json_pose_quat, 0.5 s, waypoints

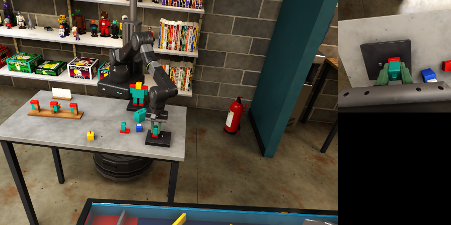R 576 484 59, 0 0 -100, 23 -97 0, 23. Base. Camera 1576 818 852, -81 -22 -54, -31 95 8
{"arm": {"position": [0.576, 0.484, 0.059], "rotation": [0.002, 0.993, 0.115, 0.001], "gripper": 0.023}, "base": [0.000, 0.000, 0.000]}

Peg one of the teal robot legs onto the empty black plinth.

{"arm": {"position": [0.576, 0.484, 0.051], "rotation": [0.003, 0.993, 0.115, 0.009], "gripper": 0.000}}
